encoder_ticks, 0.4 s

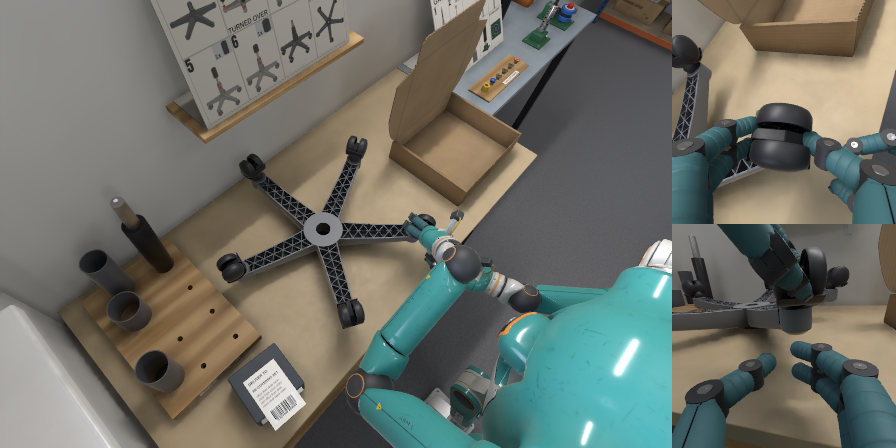R joints -5 31 -32 131 116 30 -16, 394 -150 51, 97 22 -8, 22 -98 1, 13, tips 0 -16 146, 12 14 147, -12 15 147. L joints 66 13 -50 114 20 -87 97, 450 -152 122, 53 -50 -68, -84 -38 -38, 39, tips 0 24 143, 12 -31 146, -12 -33 147. Torso joints 436. Base. Camera 311 385 943, 31 -41 -86, -73 -68 6
1987,2400,1683,3542,3371,2389,1870,13,0,-16,146,12,14,147,-12,15,147,2800,2196,1479,3348,2278,1063,3156,39,0,24,143,12,-31,146,-12,-33,147,436,0,0,2048

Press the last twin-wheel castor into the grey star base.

1985,2399,1681,3544,3368,2391,1868,13,0,-16,146,12,14,147,-12,14,147,2795,2191,1477,3350,2265,1054,3172,24,0,-3,131,12,-4,138,-12,-4,138,436,0,0,2048
